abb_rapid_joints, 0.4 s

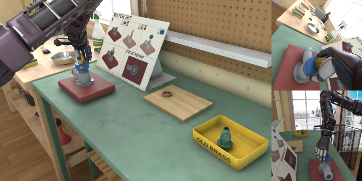R joints 116 18 -135 100 73 -25 60, 536 10 120, 0 0 -100, 80 60 -1, 52, tips 13 8 105, 18 72 105, 4 72 105, -11 66 102, -23 67 92. Torso joints 680. Base. Camera -213 -718 515, 75 47 -47, 50 -87 -7
MoveAbsJ [116.4,18.3,-134.9,100.3,73.3,-25.1,59.8], vmax, fine, tool0;
g_MoveTo 51.8;
Set_thumb [12.5,7.9,104.6];
Set_index [18.0,72.5,105.2];
Set_middle [3.6,72.0,105.2];
Set_ring [-10.6,65.6,102.3];
Set_little [-23.3,67.1,91.5];
Set_torso [679.8];
Set_base [0.0,0.0,0.0];

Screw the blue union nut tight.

MoveAbsJ [110.3,14.1,-123.0,101.7,63.6,-61.8,103.4], vmax, fine, tool0;
g_MoveTo 36.5;
Set_thumb [16.9,47.4,93.1];
Set_index [17.1,46.5,101.2];
Set_middle [3.6,59.0,103.2];
Set_ring [-10.2,62.0,101.6];
Set_little [-23.3,67.0,91.5];
Set_base [-0.1,0.0,0.0];
